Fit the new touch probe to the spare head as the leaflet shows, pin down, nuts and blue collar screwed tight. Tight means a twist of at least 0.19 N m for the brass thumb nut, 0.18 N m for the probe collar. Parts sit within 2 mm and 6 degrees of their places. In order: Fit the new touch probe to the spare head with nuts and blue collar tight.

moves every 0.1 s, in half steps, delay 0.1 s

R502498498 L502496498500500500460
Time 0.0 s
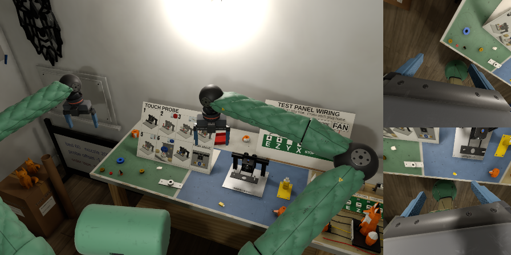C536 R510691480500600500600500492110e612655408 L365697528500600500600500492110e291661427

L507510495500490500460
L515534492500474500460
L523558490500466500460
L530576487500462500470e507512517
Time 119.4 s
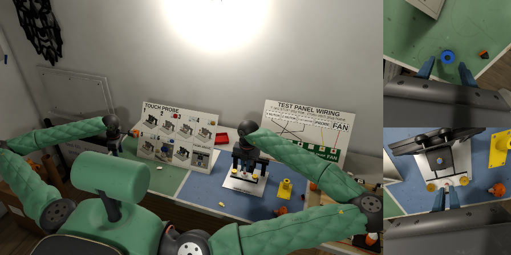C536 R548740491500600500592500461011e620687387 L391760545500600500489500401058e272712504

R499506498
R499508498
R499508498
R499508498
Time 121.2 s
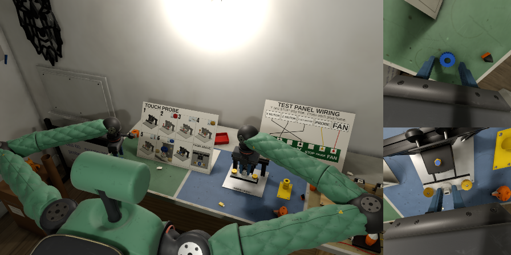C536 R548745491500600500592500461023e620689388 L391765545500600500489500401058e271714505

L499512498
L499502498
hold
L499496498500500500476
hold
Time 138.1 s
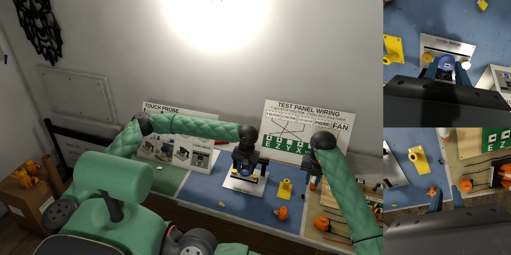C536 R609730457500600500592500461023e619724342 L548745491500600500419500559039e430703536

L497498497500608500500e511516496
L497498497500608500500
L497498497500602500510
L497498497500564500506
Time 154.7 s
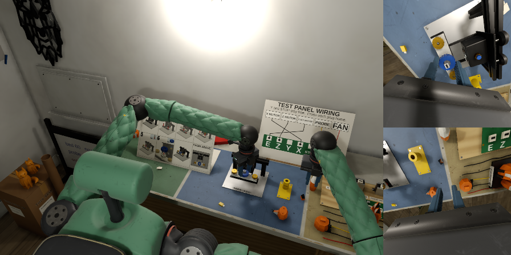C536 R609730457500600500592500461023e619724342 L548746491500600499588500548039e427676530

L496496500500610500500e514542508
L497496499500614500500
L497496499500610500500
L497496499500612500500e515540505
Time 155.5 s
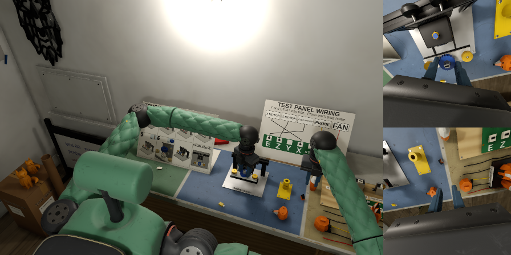C536 R609730457500600500592500461023e619724342 L547746491500600500542500409039e428690534

L497498499500612500500
L497496499500612500500e513534501
L497496499500610500500
L497498497500612500500e513528499
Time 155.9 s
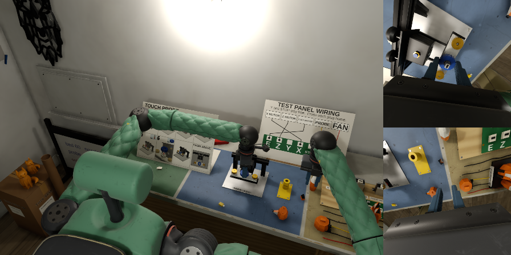C536 R609730457500600500592500461023e618724342 L547746491500600500462500408039e429696535

L497496497500612500500
L497498497500610500500e512524498
L497498497500610500500
L497498497500606500500e512522498
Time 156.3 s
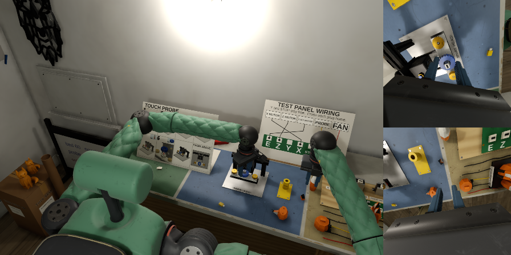C536 R609731457500600500592500461023e619724342 L548746492500600501406500466039e429700536

L497496497500588500500
L497496497500572500500
L497496497500562500500
L497496497500560500500e511510496
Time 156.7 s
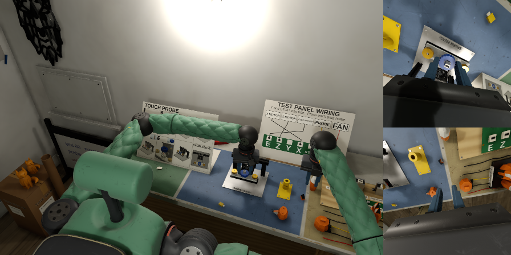C536 R609730457500600500592500461023e619724342 L548746492500600500404500526039e429703536

L497496497500562500500
L497496499500492500500
hold
hold
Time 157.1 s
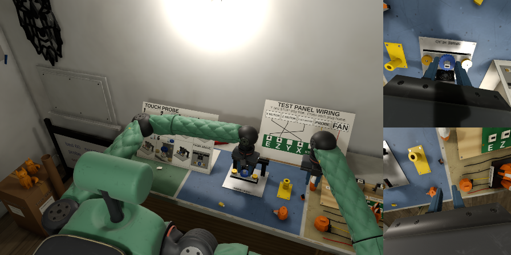C536 R609730457500600500592500461023e619724342 L548746491500600500409500540039e430703536

hold
hold
L497496499500510500490
L497496499500520500500
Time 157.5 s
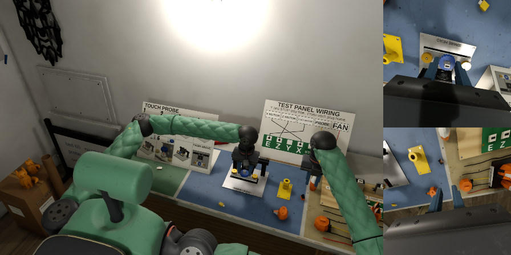C536 R609730457500600500592500461023e619724342 L548746491500600500409500541039e430704536

L497496499500518500500
hold
hold
hold
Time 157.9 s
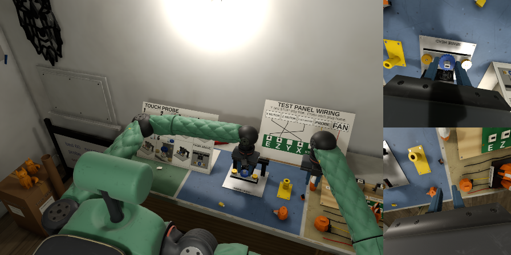C536 R609730457500600500592500461023e619724342 L548746491500600500412500548038e430704536

hold
L497496499502502499510
L497496499502502499506
hold
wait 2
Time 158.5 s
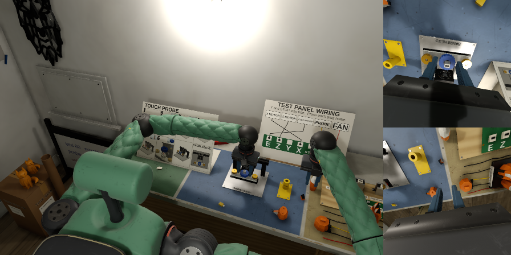C536 R609730457500600500592500461023e619724342 L548746492500600501412500548044e430704536

hold
L497468497
L495440498500502500500
L486426490500514500500
L477424483500526500540e500470496
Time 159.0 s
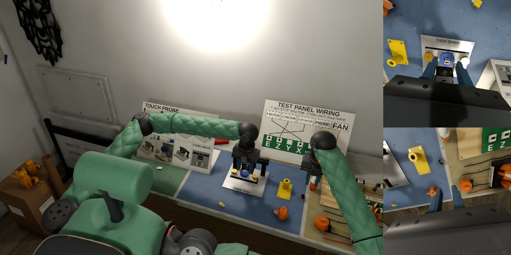C536 R609730457500600500592500461023e619724342 L547738491500600501413500550044e429699535

L471424479500532500540e496466495
L467428476500532500540e489448493
L465432475498532501540e484434491
L462430474498530501526e486444492
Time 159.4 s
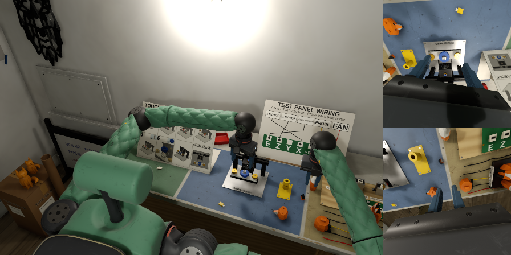C536 R609730457500600500592500461023e619724342 L541723487500600500427500568095e425687535

L468444478500526500500e494474496
L477458485500522500500
L488478492
L494492496500504500500
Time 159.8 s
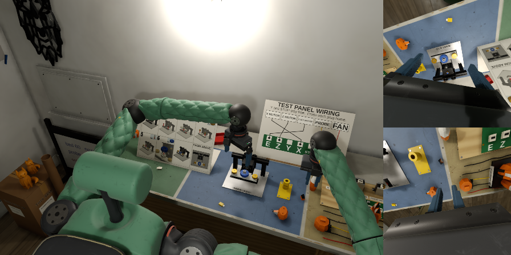C536 R609730457500600500592500461023e619724342 L536713483501600500441500581110e423682534

hold
hold
hold
hold
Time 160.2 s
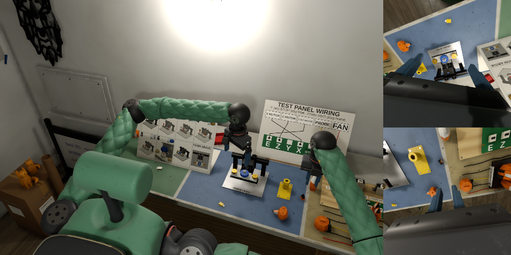C536 R609730457500600500592500461023e619724342 L536713483500600500441500581110e423682534

hold
hold
hold
hold
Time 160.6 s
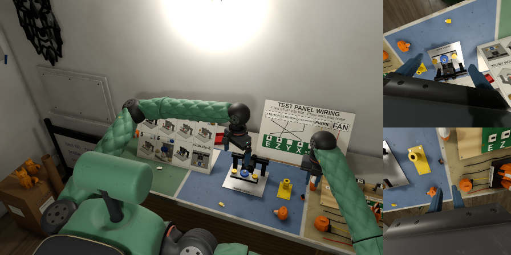C536 R609730457500600500592500461023e619724342 L536713483500600500441500581110e423682534

done
